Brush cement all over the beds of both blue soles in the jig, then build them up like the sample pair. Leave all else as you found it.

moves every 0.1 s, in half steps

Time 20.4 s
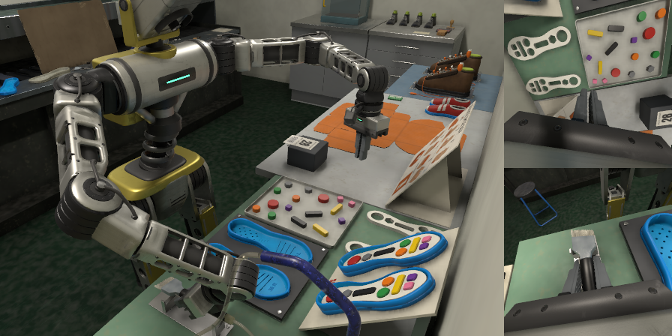C531 R464670396440570539555500583021e437591375 L577628478500600499447500585005e554572546

R538480517482496478500
R549480524477496474500
R555478525476496472500
R557478524475496471500
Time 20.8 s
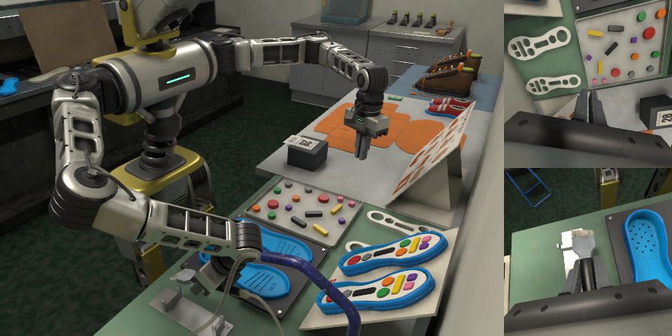C531 R474665401453584526553504585021e437585373 L577628478500600499447500585005e554571546

R560478527475494471500
R565476531476494472500
R569478533476494472500
R569482533475496471500e543474516
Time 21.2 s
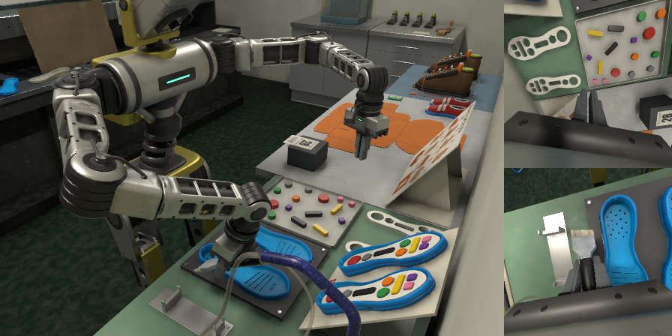C531 R487660407471595507551509586021e443580375 L577628478500600499447500585005e554572546

R564488529475496471500
R559492525475494473500
R560494527476494472500
R561496528475494471500
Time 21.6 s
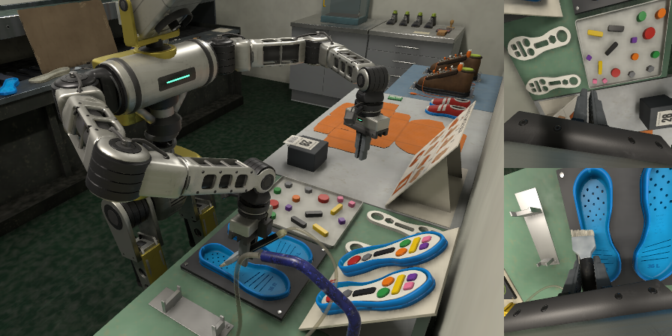C531 R501658413491599489550514586021e452577379 L577628478500600500447500585005e554572546

R568496531475496471500
R572496534475496471500
R573496535474494472500
R573496535474494472500
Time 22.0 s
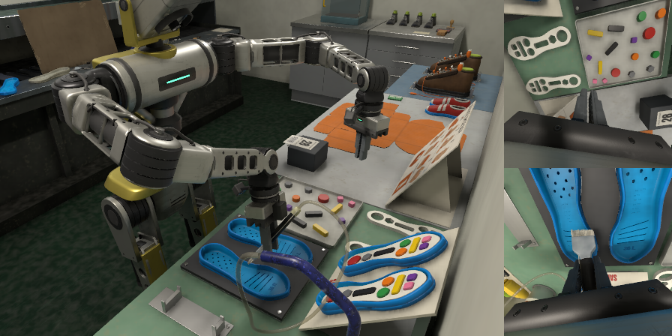C531 R516658420513595470550520584021e463577388 L577628478500600500447500585005e554572546

R573496535476494472500
R573494535476494472500
R571494537475494471500
R568494536476496472500
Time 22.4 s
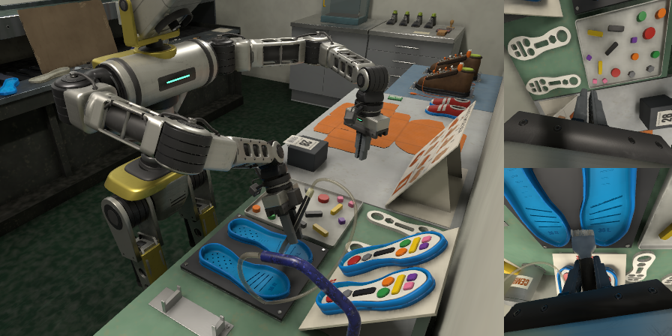C531 R531657427533583455551524582021e474579401 L577628478500600500447500585005e554572546

R557494529481496476500
R543494521485496483500
R523496512492498491500
hold
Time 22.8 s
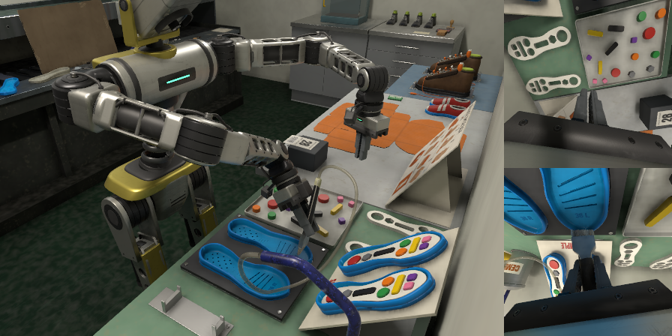C531 R541656432544572447553527580021e479581411 L577628478500600499447500585005e554572546

hold
R497500499500500500500
hold
hold
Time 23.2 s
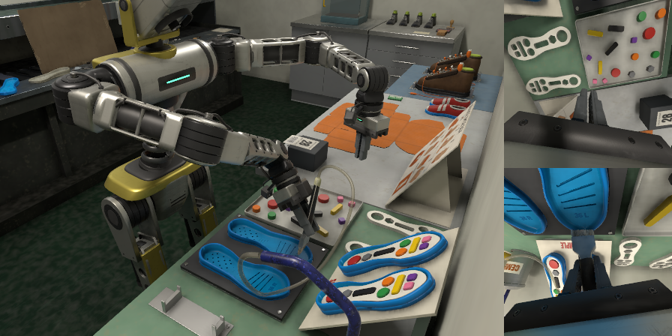C531 R541656432544572447553527580021e479581411 L577628478500600499447500585005e554572546

hold
hold
hold
hold
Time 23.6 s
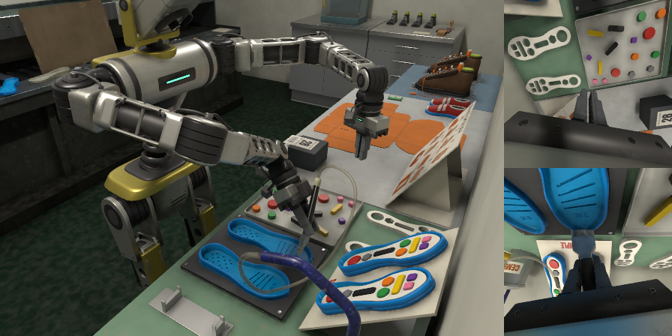C531 R541656432544572447553527580021e479581411 L577628478500600499447500585005e554572546

hold
hold
hold
hold
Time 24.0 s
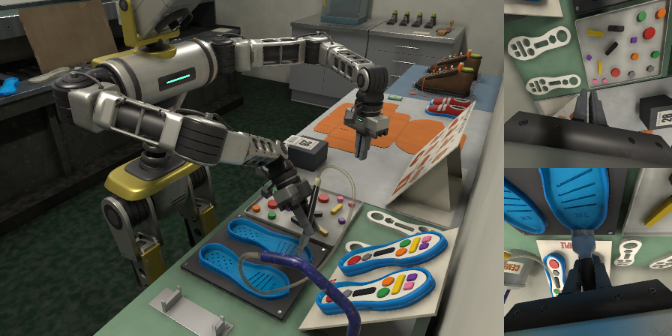C531 R541656432544572447553527580021e479581411 L577628478500600499447500585005e554572546

hold
hold
R502514499498500501500
R501528497497500502500
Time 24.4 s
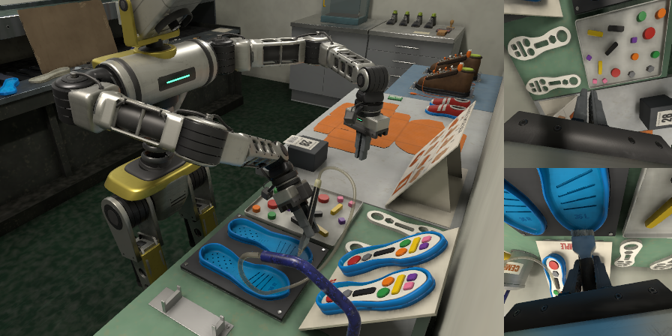C531 R541658432544572446553528580021e479581411 L577628478500600499447500585005e554572546

R501534497497498502500
R502532499
R502520499498500501500
R499506503
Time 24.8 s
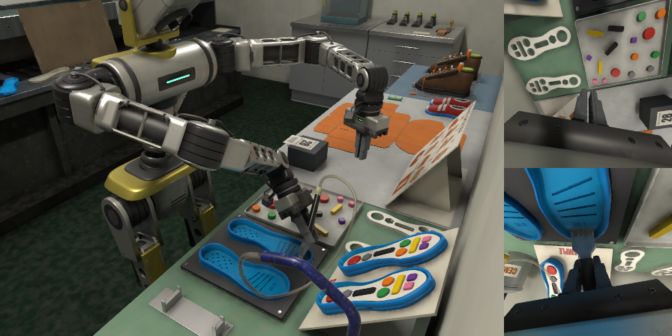C531 R541662432543571445552530580021e480585413 L577628478500600499447500585005e554571546

R488506519501500502500
R476508538503500505500
R463508551506500506500
R454508551507498508500
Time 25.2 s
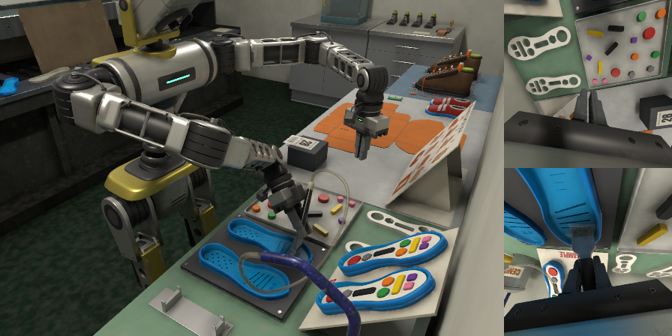C531 R536662439542572446552530580021e481585416 L577628478500600499447500585005e554572546

R445508540508500509500
R441508531505500509500
R440508525505500509500
R440508525505500509500
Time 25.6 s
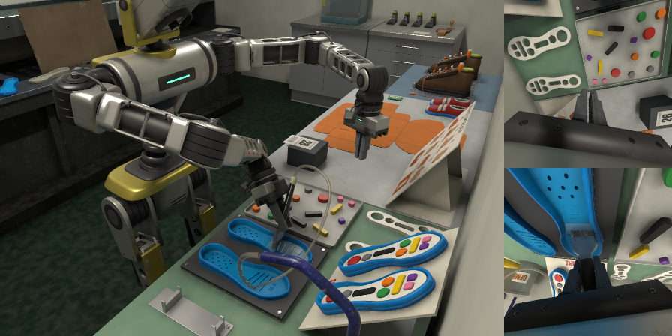C531 R525663445539576449550529582021e480585415 L577628478500600499447500585005e554572546

R441508526505502509500
R441508531505500509500e498518504
R439508534506500510500
R439508534506500510500
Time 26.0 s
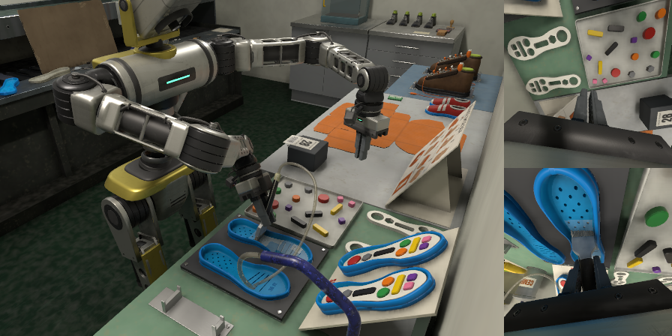C531 R513663451536579451549529582021e480587415 L577628478500600499447500585005e554572546

R440508536506500510500
R442508535505500509500
R444508531505500509500
R452504524
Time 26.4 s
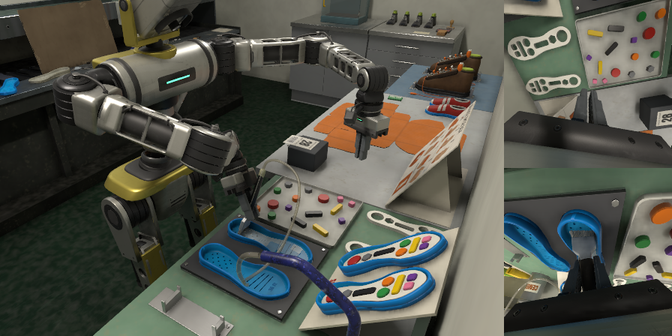C531 R503663458533582453548528583021e480590417 L577628478500600499447500585005e554572546

R477484509501500506500
R509464492
R544464469498500497500e496474474
R566482455497500490500
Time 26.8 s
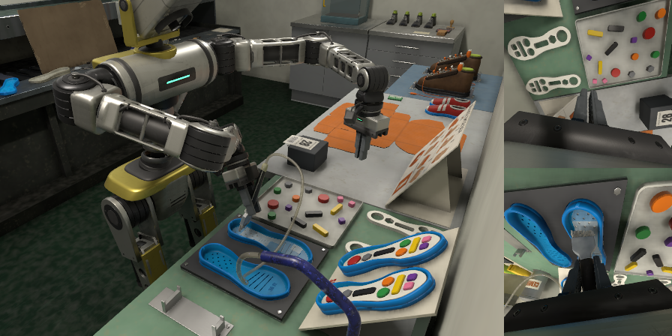C531 R507658455533582452548529583021e480586415 L577628478500600499447500585005e554572546

R583494443496500489500
R589496439494500490500
R591498438493500488500
R590498441494500487500
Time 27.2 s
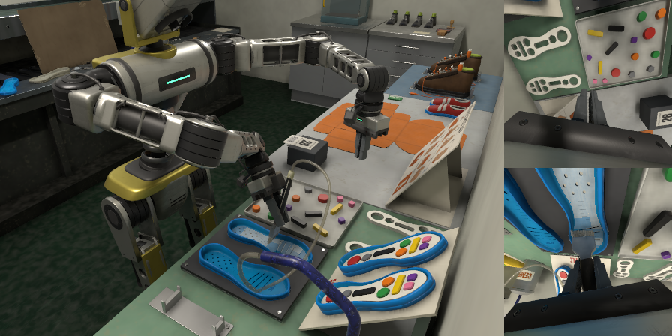C531 R526657442539577449551528581021e479582411 L577628478500600499447500585005e554572546

R583498443494500487500
R572498449496500489500
R552506466498498492500
R533514480
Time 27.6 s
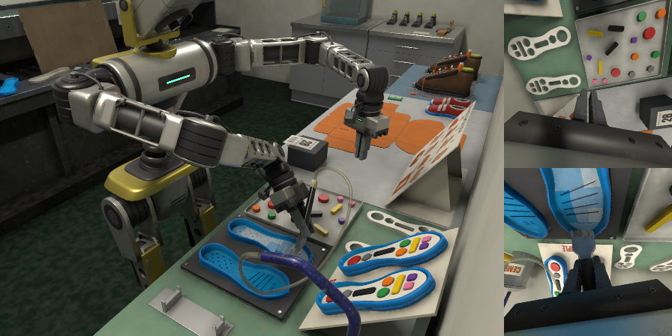C531 R539658432544573447552527581021e479582411 L577628478500600499447500585005e554572546

R515526491499500498500
R507530496
R502522499
hold
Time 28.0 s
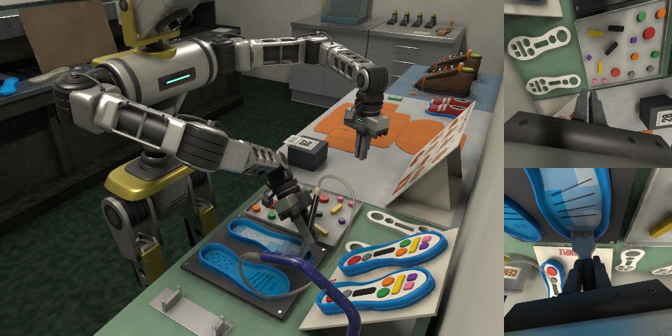C531 R541662431544572446553528580021e479585412 L577628478500600499447500585005e554572546

hold
hold
hold
hold
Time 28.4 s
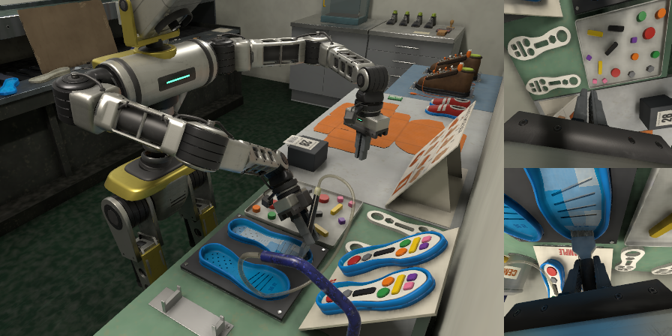C531 R541662431544572446553528580021e479585412 L577628478500600499447500585005e554572546

R479504512501500502500
R461504524505500504500e495506491
R450506533506500506500
R449506535504500507500
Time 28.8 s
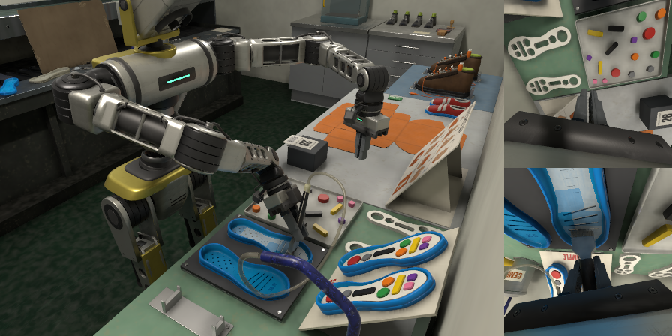C531 R534663436543574448552527581021e479585411 L577628478500600499447500585005e554571546

R449506540504500507500
R450506542504500507500
R449506540505500509500
R448506538505500509500
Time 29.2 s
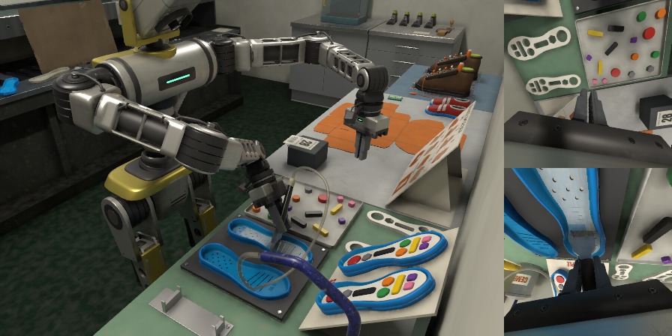C531 R524663445540577450551527582021e479586413 L577628478500600499447500585005e554571546

R447506537505500509500
R445506533504500507500
R442506532505500509500
R442506532505500509500
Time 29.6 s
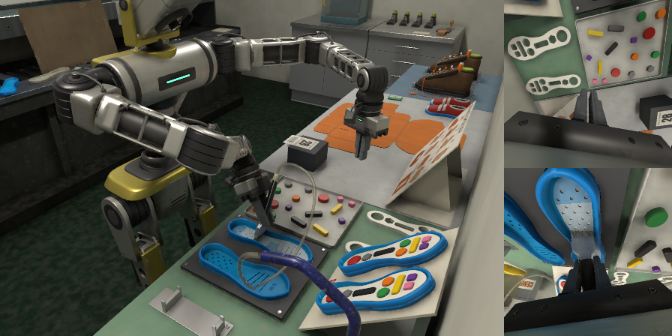C531 R513663451537580452549527583021e479587414 L577628478500600499447500585005e554571546

R442506532505500509500e497522507
R442506532505500509500
R446506530505502509500
R455502527
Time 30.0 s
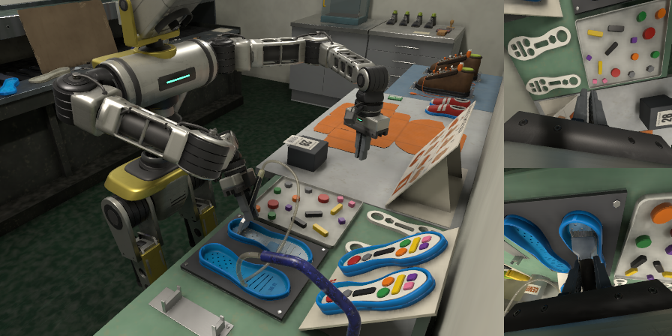C531 R502663457533582454549527583021e479591415 L577628478500600499447500585005e554572546

R481482511
R511462491
R546464468498500497500
R570482453495500491500
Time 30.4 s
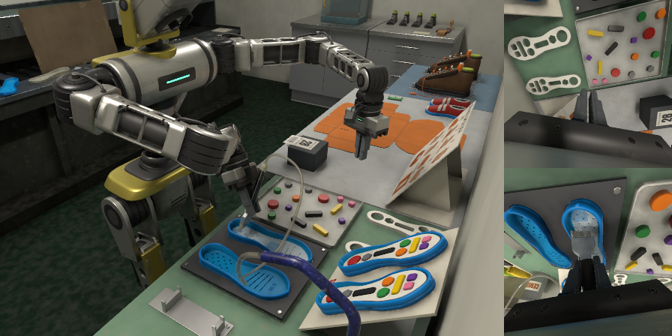C531 R507658454534582454549527583021e479587414 L577628478500600499447500585005e554571546

R585492444494500490500
R590496441494500487500
R593498437494500487500e493490481
R591498438494498487500
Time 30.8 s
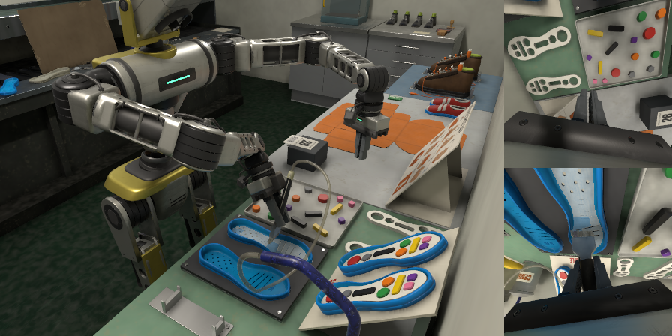C531 R526657441540577450552526582021e478583410 L577629478500600499447500585005e554572546

R583498443493498488500
R570498453494500490500
R550508467498500492500
R531518479
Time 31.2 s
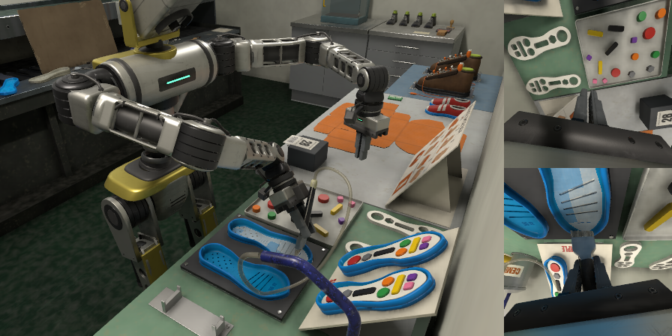C531 R540658432545573448553525581021e478583409 L577628478500600499447500585005e554572546

R515528491
R506530499
R500520500
R496508500
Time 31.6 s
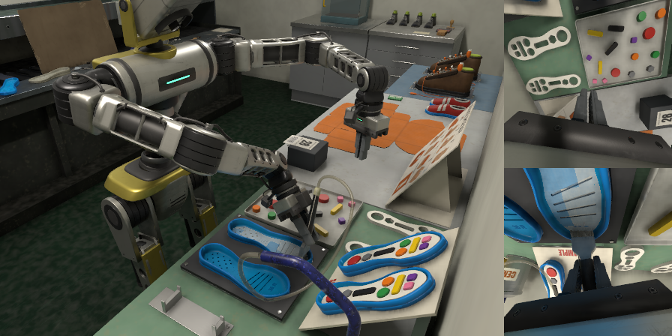C531 R541662431546572448553525581021e478586411 L577628478500600499447500585005e554572546

R474506504501500502500
R454508509503500505500
R442508521504502507500
R441508531507502508500
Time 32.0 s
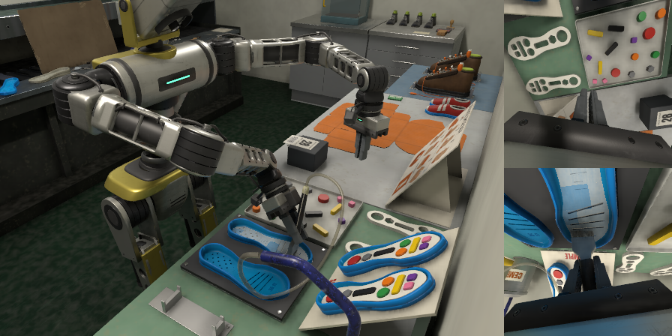C531 R533663434544573448552526581021e478585409 L577628478500600499447500585005e554572546

R449508543508502509500
R457508549507502508500
R458506551507500508500
R455508548507500508500e501520513 L500500500
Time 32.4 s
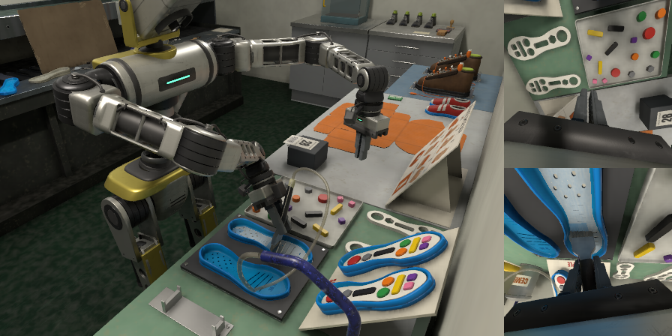C531 R524663443540577451551526582021e478586411 L577628478500600499447500585005e554572546

R449508543507500508500
R444508539507500508500
R441506533505500509500
R438508533505502509500
